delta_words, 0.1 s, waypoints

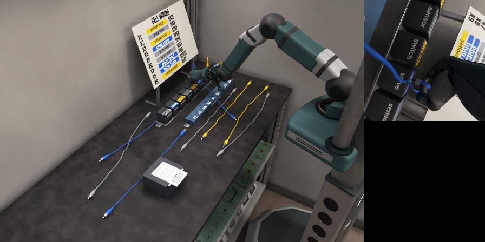R 66 940 1537, -10 45 89, -99 -1 -11, 2, tips 17 34 106, 18 56 109, 7 46 62. Base. Camera 1027, 0 63 77, 100 0 0

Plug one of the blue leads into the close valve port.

R right 1 down 15 near 1 tipaway 0 close 2t502511492i504483489 B500500500
